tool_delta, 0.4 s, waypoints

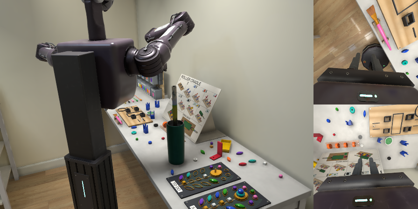R -1 391 1515, 0 100 0, -39 0 92, 20. L -367 542 1514, 1 100 0, 96 -1 -28, 34. Base. Camera 1460, -2 33 94, 100 5 0

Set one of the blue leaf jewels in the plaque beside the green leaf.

R499500500500500500500 L500501500500500500500 B501504519
